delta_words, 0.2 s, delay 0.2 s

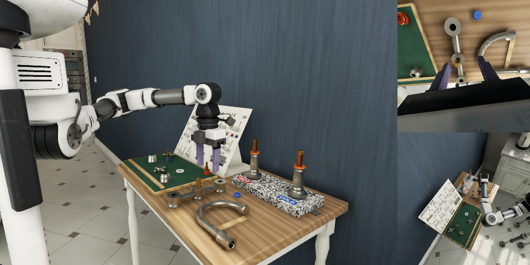R 26 255 721, 0 100 1, 65 1 -76, 60. Base. Camera 372, 0 20 98, 100 1 0

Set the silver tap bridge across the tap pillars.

R left 31 down 24 away 5 cw 7 B500500500
